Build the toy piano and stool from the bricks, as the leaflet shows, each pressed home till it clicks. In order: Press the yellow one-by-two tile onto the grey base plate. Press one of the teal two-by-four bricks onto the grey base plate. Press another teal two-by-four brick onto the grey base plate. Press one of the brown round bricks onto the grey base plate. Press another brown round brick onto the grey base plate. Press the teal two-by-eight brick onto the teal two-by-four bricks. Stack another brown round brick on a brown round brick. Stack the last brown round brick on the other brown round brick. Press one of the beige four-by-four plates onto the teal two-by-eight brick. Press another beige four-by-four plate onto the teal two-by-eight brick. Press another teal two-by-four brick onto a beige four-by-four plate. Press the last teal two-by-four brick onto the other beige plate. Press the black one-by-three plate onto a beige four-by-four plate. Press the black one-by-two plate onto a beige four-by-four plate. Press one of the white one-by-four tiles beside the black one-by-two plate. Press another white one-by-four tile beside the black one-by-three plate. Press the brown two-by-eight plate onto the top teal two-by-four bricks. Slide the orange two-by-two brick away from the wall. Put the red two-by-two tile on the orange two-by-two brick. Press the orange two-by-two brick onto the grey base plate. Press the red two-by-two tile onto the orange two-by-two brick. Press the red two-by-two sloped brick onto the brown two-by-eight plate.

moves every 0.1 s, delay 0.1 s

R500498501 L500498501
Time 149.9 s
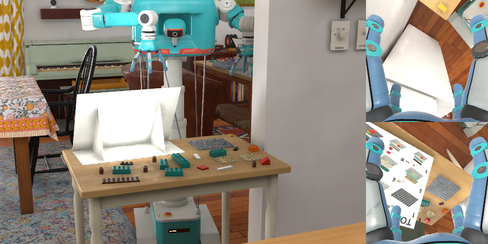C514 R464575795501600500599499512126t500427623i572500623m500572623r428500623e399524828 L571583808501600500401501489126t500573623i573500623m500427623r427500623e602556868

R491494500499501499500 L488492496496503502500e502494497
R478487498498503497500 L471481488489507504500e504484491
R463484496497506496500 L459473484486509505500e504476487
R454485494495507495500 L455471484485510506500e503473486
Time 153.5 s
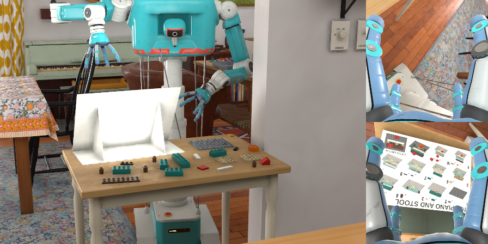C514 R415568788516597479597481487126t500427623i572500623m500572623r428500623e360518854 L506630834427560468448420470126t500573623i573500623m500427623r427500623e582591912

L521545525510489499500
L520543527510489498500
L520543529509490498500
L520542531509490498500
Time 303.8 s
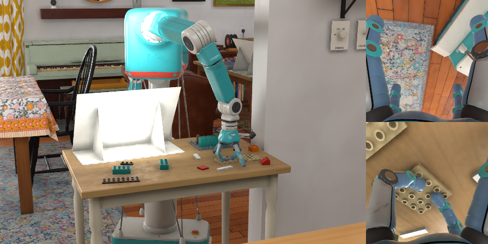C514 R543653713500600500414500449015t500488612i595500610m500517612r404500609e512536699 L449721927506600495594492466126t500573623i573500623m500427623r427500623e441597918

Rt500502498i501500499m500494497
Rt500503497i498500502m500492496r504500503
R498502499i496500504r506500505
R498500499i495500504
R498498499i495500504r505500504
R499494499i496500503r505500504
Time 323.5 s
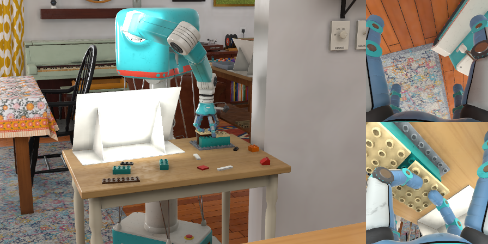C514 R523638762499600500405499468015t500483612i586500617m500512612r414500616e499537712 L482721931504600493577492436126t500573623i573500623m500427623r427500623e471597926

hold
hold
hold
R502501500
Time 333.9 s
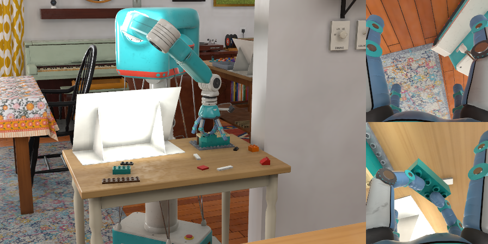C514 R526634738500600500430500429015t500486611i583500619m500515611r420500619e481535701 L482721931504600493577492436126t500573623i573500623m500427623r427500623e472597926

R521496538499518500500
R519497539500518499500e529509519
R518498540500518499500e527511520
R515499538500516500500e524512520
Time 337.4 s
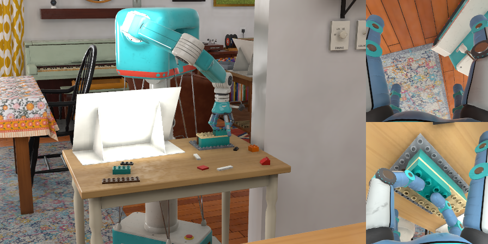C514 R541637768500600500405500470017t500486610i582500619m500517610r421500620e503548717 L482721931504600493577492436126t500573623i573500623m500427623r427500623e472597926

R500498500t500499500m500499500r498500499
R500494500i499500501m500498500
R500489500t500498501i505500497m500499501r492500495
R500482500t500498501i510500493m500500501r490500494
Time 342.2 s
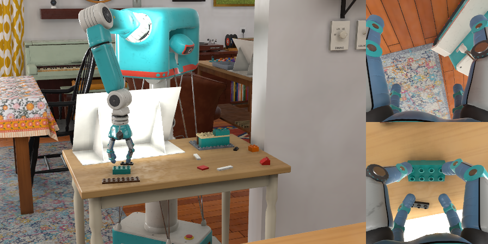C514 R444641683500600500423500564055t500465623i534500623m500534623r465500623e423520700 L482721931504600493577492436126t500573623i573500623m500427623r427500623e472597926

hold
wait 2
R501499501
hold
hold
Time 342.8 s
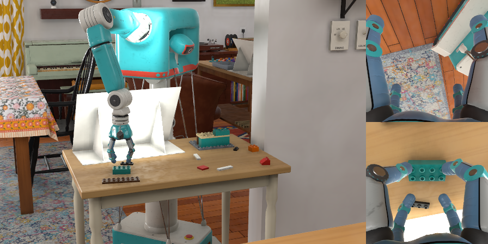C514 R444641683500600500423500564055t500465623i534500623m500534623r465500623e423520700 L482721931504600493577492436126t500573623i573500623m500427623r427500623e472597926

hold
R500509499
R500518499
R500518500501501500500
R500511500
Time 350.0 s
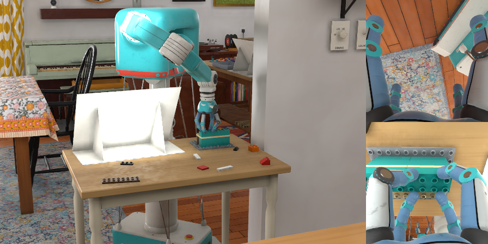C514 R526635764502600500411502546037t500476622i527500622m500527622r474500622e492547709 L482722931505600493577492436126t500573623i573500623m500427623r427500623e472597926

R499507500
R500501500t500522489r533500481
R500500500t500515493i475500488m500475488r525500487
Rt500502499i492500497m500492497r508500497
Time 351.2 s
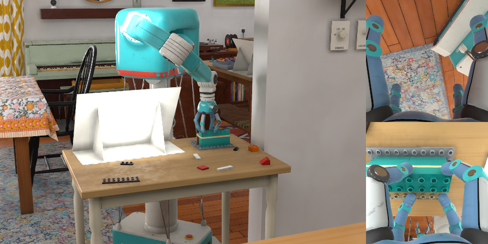C514 R525635764502600500411501546054t500466623i533500623m500534623r467500623e492547709 L482721931504600493577492436126t500573623i573500623m500427623r427500623e471597926

R500481500
R500479500
R500486500
R500494500
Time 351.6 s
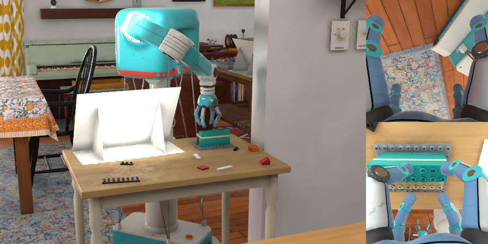C514 R526628764502600500411502546052t500467623i533500623m500533623r467500623e492543707 L482721931504600493577492436126t500573623i573500623m500427623r427500623e471597926

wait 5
R499499500
hold
hold
hold
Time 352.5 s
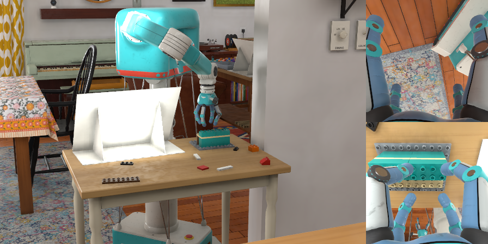C514 R525627763502600500411501546052t500467623i533500623m500533623r467500623e492542707 L482721931504600493577492436126t500573623i573500623m500427623r427500623e471597926

Rt500498501i503500501m500502501r497500501
Rt500488503i514500502m500511503r486500502
Rt500475503i536500501m500525503r464500500
Rt500469500i556500488m500532500r444500488
Rt500473497i548500484m500530497r451500484
hold
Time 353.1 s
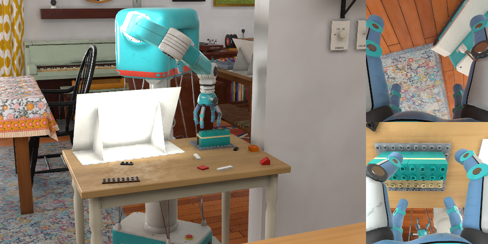C514 R525627763502600500411501546095t500445627i565500626m500554627r436500625e492542707 L482721931504600493577492436126t500573623i573500623m500427623r427500623e471597926

Rt500490498i512500491r486500490
Rt500495499i507500494
Rt500498500i505500495
R500499493500499500500t500511500m500492500
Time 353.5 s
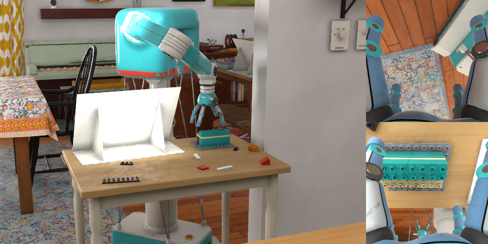C514 R525627763502600500411501546126t500427623i593500612m500572623r404500609e492542707 L482721931504600493577492436126t500573623i573500623m500427623r427500623e471597926

R499497481500498500500t500513500i502500498m500488500e489490492
R498497469500498500500m500489500e482485487
R497499461500498500500t500508499m500490499
R495501458500497500500t500506500m500489500
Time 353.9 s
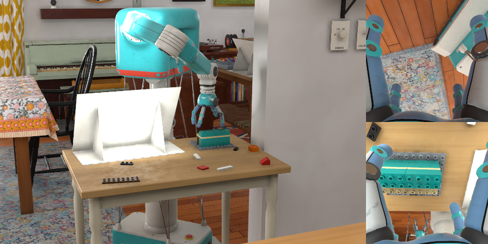C514 R525627756502600500410502544110t500438624i593500612m500562624r404500608e487539704 L482721931504600493576492436126t500573623i573500623m500427623r427500623e472597926

R494502457500496500500t500506500m500489500
R492503456500496501500t500506500i503500497m500488500
R489504458500496501500t500507499m500488498
R486505459500496500500t500507500m500488495e474491492
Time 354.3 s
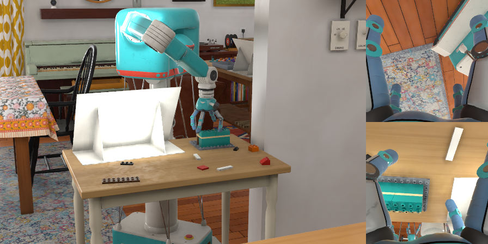C514 R522628737501600500408501539090t500446624i593500611m500550623r404500608e475534698 L482721931504600493577492436126t500573623i573500623m500427623r427500623e471597926

R483506459500496500500t500507500m500488491e477491494
R480506461500496500500t500508500m500488490
R477506464500496500500t500508497m500496495
R472507467500496500500t500509494m500496496
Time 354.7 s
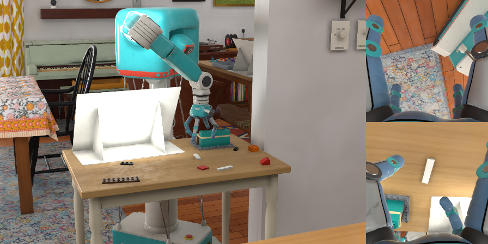C514 R515631720501600500406501533066t500455623i593500612m500534615r404500608e464531696 L482721931504600493577492436126t500573623i573500623m500427623r427500623e472597926

R469507471500495500500t500510491m500498498
R466508474500495501500t500511492m500499499
R463508478500495501500t500509498i502500498m500492496r501500501
R460508483500496500500t500497503i503500497m500499500r501500500
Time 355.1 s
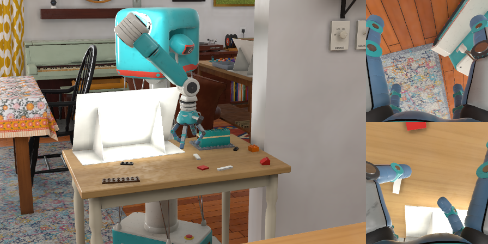C514 R502635707501600500404500527050t500467615i593500612m500530612r404500608e453529695 L482721931504600493577492436126t500573623i573500623m500427623r427500623e472597926

R458508488500496500500t500498500
R457507493500496500500t500500495
R458507496500496500500t500504495m500498499r498500498e479493503
R457508499500496500500t500507497i502500498m500489495r499500499
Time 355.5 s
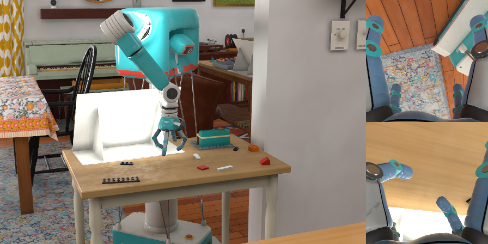C514 R484638701500600500402500521047t500468614i592500612m500529611r407500611e441527695 L482721931504600493577492436126t500573623i573500623m500427623r427500623e472597926

R457508502500496500500t500501500i504500496m500500499r496500497
R456508505500496500500t500499499i503500497m500503501
R458507506500497500500r497500497
R460507507500497501500r497500497
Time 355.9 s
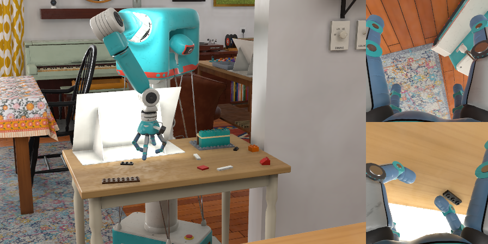C514 R466642702501600500401501514041t500472612i592500612m500526610r407500611e432525697 L482721931504600493577492436126t500573623i573500623m500427623r427500623e471597926

R464507508500497501500r497500497
R471507508500498500500r497500497
R478507506
R486505504500499500500
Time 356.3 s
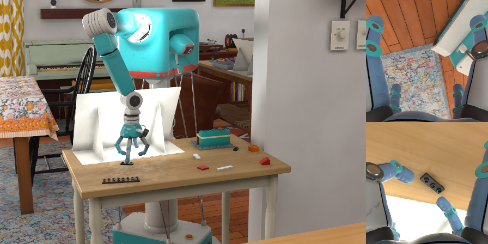C514 R450646706500600500401500511045t500470611i591500613m500529611r407500611e426524699 L482721931504600493577492436126t500573623i573500623m500427623r427500623e471597926

hold
hold
hold
hold
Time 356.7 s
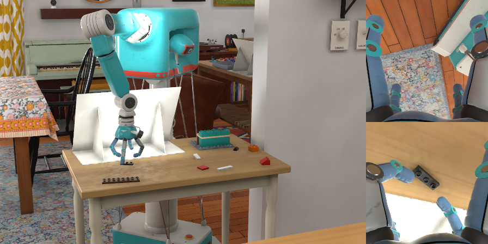C514 R447648707500600500400500510045t500470611i591500613m500529611r407500612e425525699 L482721931504600493577492436126t500573623i573500623m500427623r427500623e471597926

R500507501
R499514502
R499514502
R500509501
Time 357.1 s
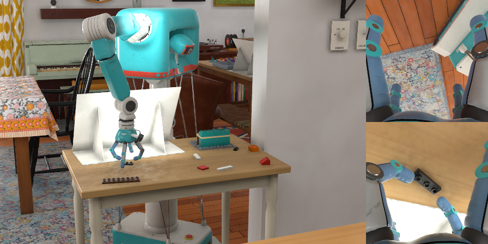C514 R446652707500600500400500510045t500470611i591500613m500529611r407500612e426528698 L482721931504600493577492436126t500573623i573500623m500427623r427500623e471597926

R501505500
R500503500
hold
R500500499
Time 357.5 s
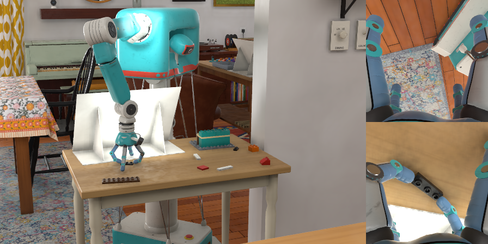C514 R447654707500600500400500510045t500470611i591500613m500528610r407500612e427531698 L482721931504600493577492436126t500573623i573500623m500427623r427500623e471597926

Rt500503501i505500496m500497501
Rm500496501
Rm500496501
Rt500506500m500496501
Rt500503499m500498500r497500497
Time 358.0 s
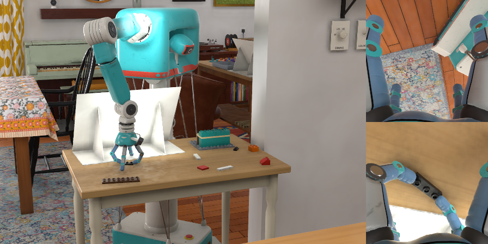C514 R446654707500600500400500510040t500473612i596500609m500526611r407500612e427531698 L482721931504600493577492436126t500573623i573500623m500427623r427500623e471597926

Rt500505497i498500502m500495498r499500499
Ri495500504r502500501
R500498500t500505497i493500505m500494497r503500502
R500495500i494500505m500494498r503500502
R500492500i495500504r501500501e501493500
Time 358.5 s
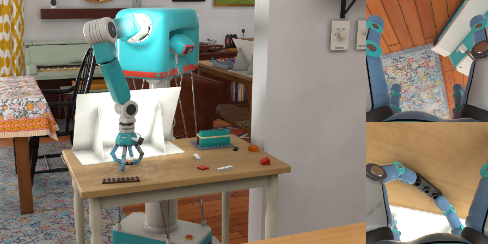C514 R447654707500600500400500510039t500473612i591500613m500526610r411500615e427531698 L482721931504600493577492436126t500573623i573500623m500427623r427500623e471597926

R500489500i494500504
R500485500i497500502r498500499
R499483500
R500488501i498500501
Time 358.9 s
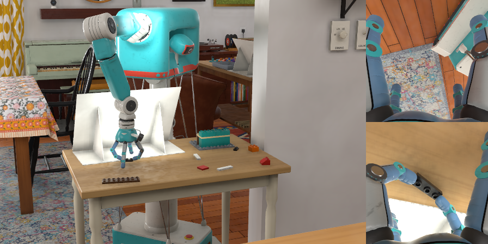C514 R447650707500600500400500510039t500474611i585500617m500526611r413500616e426527699 L482721931504600493577492436126t500573623i573500623m500427623r427500623e472597926

hold
hold
Ri497500502
R502498499
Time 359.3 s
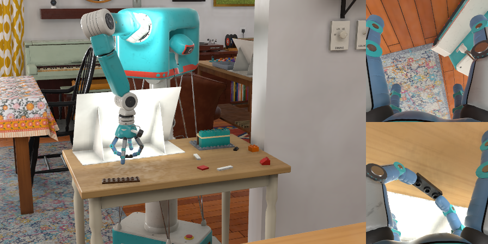C514 R447647707500600500400500510039t500474611i583500618m500526611r413500616e425524699 L482721931504600493577492436126t500573623i573500623m500427623r427500623e472597926

R516492497500499500500
R532487494500498500500
R545486493500497500500
R552488493500496500500
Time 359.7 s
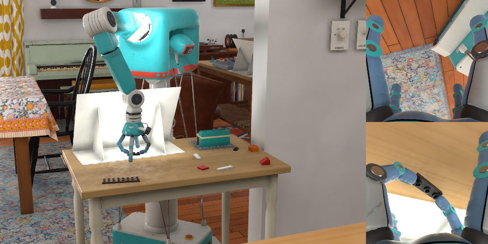C514 R456643705500600500400500508039t500474611i581500620m500526611r413500616e427523699 L482721931504600493577492436126t500573623i573500623m500427623r427500623e472597926

R555490495500495500500e530505493
R555491499500495500500
R555491503500495500500
R554491508500495500500
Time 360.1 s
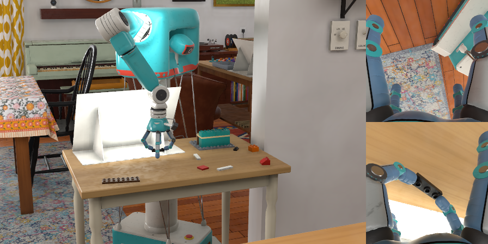C514 R479639704500600500400500501039t500474611i581500620m500526611r413500616e438525696 L482721931504600493577492436126t500573623i573500623m500427623r427500623e472597926

R554491514500495500500
R552491520500495500500
R548492527499494500500e541508502
R543492534500494500500e542507504
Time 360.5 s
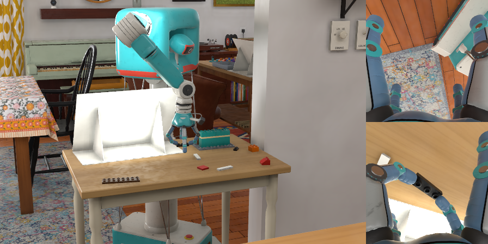C514 R502636711500600500400500493039t500474611i581500620m500526611r413500616e453529695 L482721931504600493577492436126t500573623i573500623m500427623r427500623e472597926

R538493540500494500500
R532494544500494500500
R526494548500495500500
R521494551500495500500
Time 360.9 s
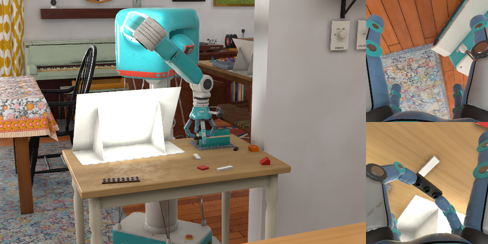C514 R518633728499600500401499484039t500474611i581500620m500526611r413500616e470533697 L482721931504600493577492436126t500573623i573500623m500427623r427500623e471597926

R516495554500495500500e537510515
R512497555500495500500e538511518
R508498555500495500500e536513520
R504499554500496500500e533516522
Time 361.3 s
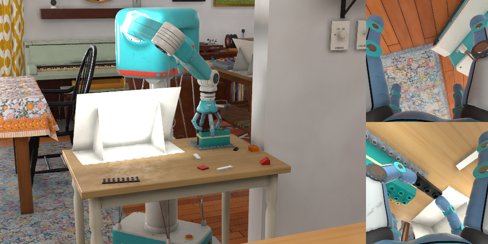C514 R524632751499600500403499477039t500474611i581500620m500526611r413500616e486537703 L482721931504600493577492436126t500573623i573500623m500427623r427500623e472597926

R502502547500497500500e529516522
R501506537500498500500
R500512521
R499515507501499500500
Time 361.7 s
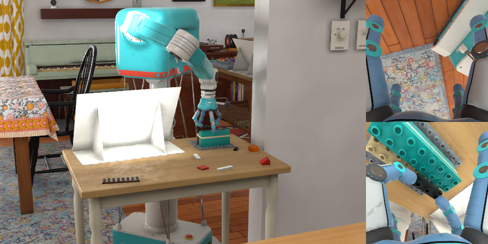C514 R526634770499600500404499473039t500474611i581500620m500526611r413500616e498544712 L482721931504600493577492436126t500573623i573500623m500427623r427500623e472597926

R499511500
hold
hold
Rt500504499i501500499m500493497r501500500
R500499500
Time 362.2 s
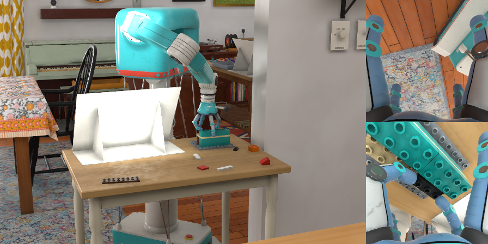C514 R525638770499600501404499472039t500474611i581500620m500526611r413500616e499548714 L482721931504600493577492436126t500573623i573500623m500427623r427500623e472597926

R501501499r501500501
R502503498499500500500i499500501r504500502
R501503499
R500503500i498500501r502500501
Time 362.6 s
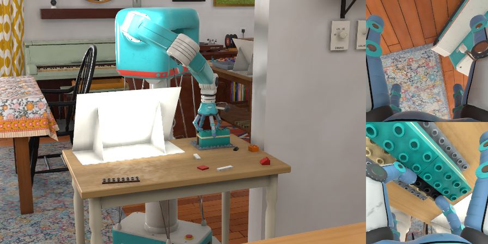C514 R526639770499600500404499472039t500474612i582500619m500526611r414500617e499548714 L482721931504600493577492436126t500573623i573500623m500427623r427500623e472597926

Ri501500499r503500501
hold
Rt500505497i500500499r503500502
hold
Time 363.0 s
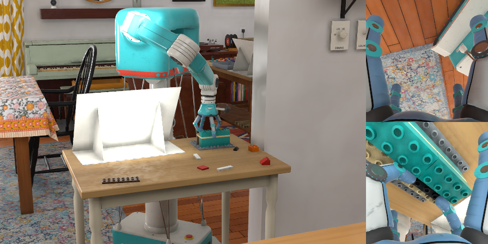C514 R526640770499600500404499472039t500473612i582500619m500525610r420500619e499549714 L482721931504600493577492436126t500573623i573500623m500427623r427500623e472597926

Ri498500501
R500499499500499500500
R499497499500498500500
R499499499500498500500
R500501499
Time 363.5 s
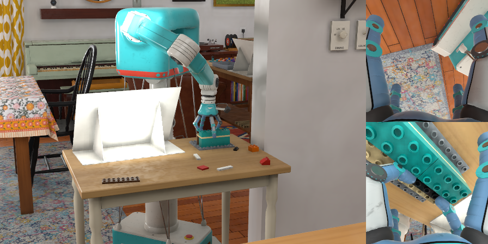C514 R526639770498600500404498471039t500473612i580500620m500526611r420500620e499549714 L482721931504600493577492436126t500573623i573500623m500427623r427500623e472597926

hold
hold
R500504500
R500508500
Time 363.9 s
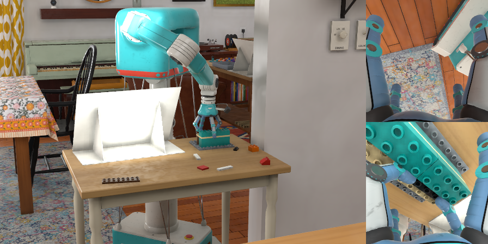C514 R526640769498600500405498470039t500473612i580500620m500526611r420500620e499549714 L482721931504600493577492436126t500573623i573500623m500427623r427500623e472597926

R500508500
R500506500
R499502500
R499498500
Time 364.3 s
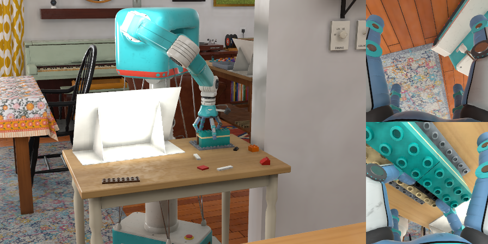C514 R526641769499600499405499470039t500474611i580500620m500527609r420500620e499550714 L482721931504600493577492436126t500573623i573500623m500427623r427500623e472597926

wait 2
R500499500
hold
Rt500504498m500496499
Rt500501500m500498500
Rt500499500m500501500
Rt500498500m500502500
Rt500497500m500503500
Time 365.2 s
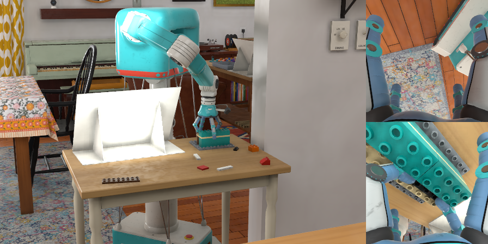C514 R526641769498600500405498470039t500473612i580500620m500526610r420500620e499550714 L482721931504600493577492436126t500573623i573500623m500427623r427500623e472597926

hold
Rt500498500
hold
R500498500t500499500
R500494500t500499500
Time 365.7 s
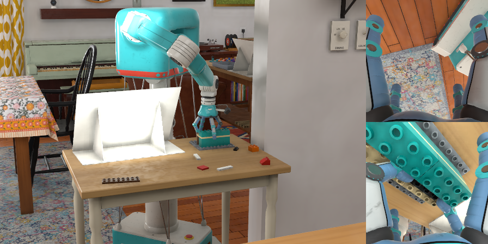C514 R526641769498600500405498470045t500470612i580500620m500528610r420500620e499550714 L482721931504600493577492436126t500573623i573500623m500427623r427500623e472597926

R500489500
R500482500
R500478500i507500496r493500496
R499484500t500501500i511500493m500501501r490500493
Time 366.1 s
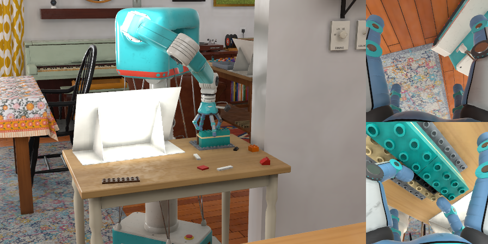C514 R526637769499600500405499470046t500469612i580500620m500528610r420500620e499547713 L482721931504600493577492436126t500573623i573500623m500427623r427500623e472597926

R500493500i511500493r487500491
Ri510500493
Rt500501499i507500494r492500494
R501499500500501500500t500503499i505500495m500496500r495500496
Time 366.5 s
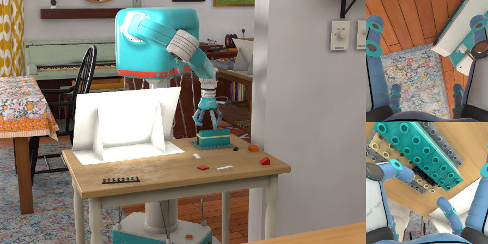C514 R526633769499600500405498470046t500470612i591500613m500529611r409500613e499544712 L482721931504600493577492436126t500573623i573500623m500427623r427500623e472597926

R510496495500507500500t500510499i503500497m500490500e502495500
R520494490500513500500t500510500m500490500
R526496486500516500500t500505500m500495500
R527500486500517499500t500503500m500496500
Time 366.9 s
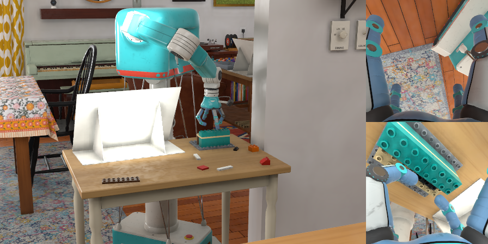C514 R530632767498600500402498479031t500478611i596500608m500522611r404500609e499543712 L482721931504600493577492436126t500573623i573500623m500427623r427500623e471597926

R528503486500518499500t500499499i500500501m500497498
R528505486500518499500t500503497i498500502m500491495r502500501
R528508486500517499500t500500499i500500501m500498499r500500499
R526512486500517500500t500504499i497500502m500494498r501500501
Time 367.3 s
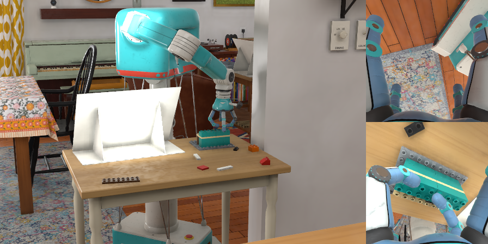C514 R542633761499600500400499506024t500480610i596500608m500517609r405500609e500545713 L482721931504600493577492436126t500573623i573500623m500427623r427500623e471597926

R525517487500516500500t500500502i501500499m500504503r498500498
R523522488499515499500t500501500i499500500m500499500r499500500
R515523492499510499500t500499502i502500498m500504503
R508520496500505499500m500503501r499500499
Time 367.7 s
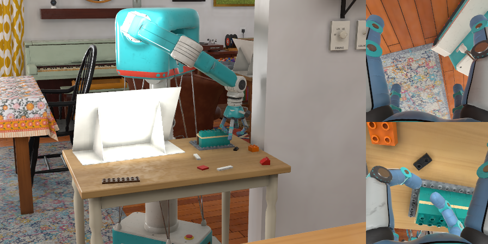C514 R553641755499600500404499529021t500482610i593500611m500516610r404500609e503551718 L482721931504600493577492436126t500573623i573500623m500427623r427500623e471597926

R503512499i502500498
hold
Ri504500496
hold
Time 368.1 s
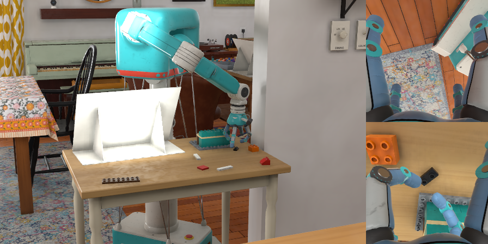C514 R555647754500600500406500534024t500481611i591500613m500519611r404500608e503555720 L482721931504600493577492436126t500573623i573500623m500427623r427500623e471597926

R499501500
R499510501500502500500
R498518501499504500500
R498517501
